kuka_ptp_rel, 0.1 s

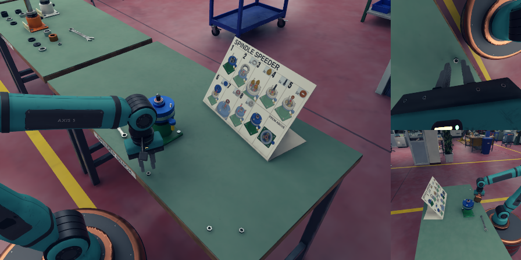R joints 7 -26 136 0 70 -84, 372 -40 42, 0 0 -100, -97 23 0, 25. Camera 118 -678 789, 43 61 -66, 82 -58 -1

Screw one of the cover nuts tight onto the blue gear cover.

PTP_REL {A1 -0.10, A2 -0.04, A3 0.03, A4 0.00, A5 0.01, A6 0.10}
